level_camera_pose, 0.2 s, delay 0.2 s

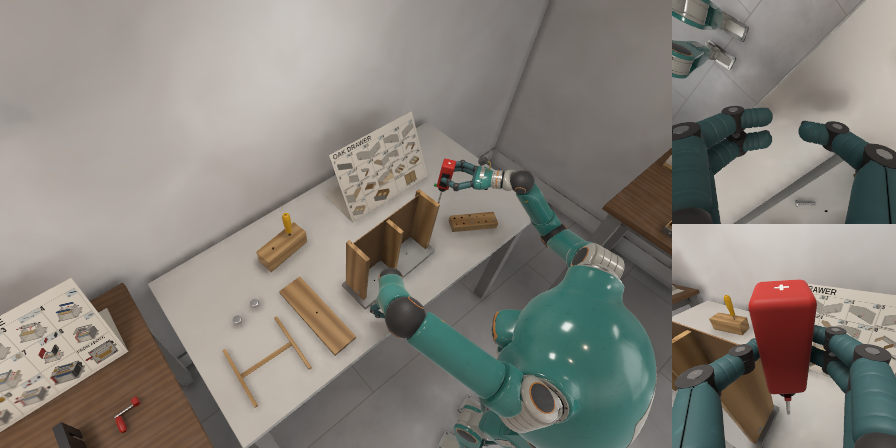R 358 1067 1000, -89 25 37, 38 -1 92, 35, tips 0 -26 144, 12 26 147, -12 26 146. L 163 1363 619, 7 99 -7, -98 8 15, 22, tips 0 21 129, 12 -18 131, -12 -18 131. Base. Camera 1403, -1 80 60, 100 2 0
R589767500411525537538499592035t500500500i500500500m500500500 L541841405507599493402508515022t500500500i500500500m500500500 B500500500

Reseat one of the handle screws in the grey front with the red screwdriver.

R590767500411524537538499592020t500542476i500464485m500463483 L541840413506600494407503464018t500497500i500499500m500501500
